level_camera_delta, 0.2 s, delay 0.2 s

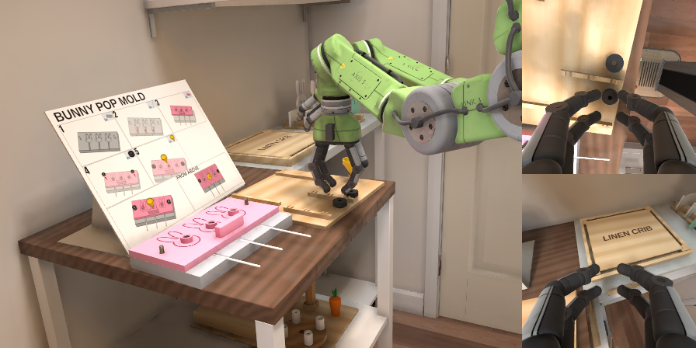R 112 273 1330, -52 67 53, 72 1 70, 23, tips 18 -20 147, 18 19 146, -18 20 147, -18 -20 146. L 136 337 976, 0 100 0, 89 0 -45, 22, tips 18 19 146, 18 -19 146, -18 -19 147, -18 19 146. Base. Camera 396, -2 30 95, 100 7 0

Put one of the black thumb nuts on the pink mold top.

R500500500500500500501i500500500m500500500r500500500 L500524497500506501501t500500500i500500500m500500500r500500500 B500500500
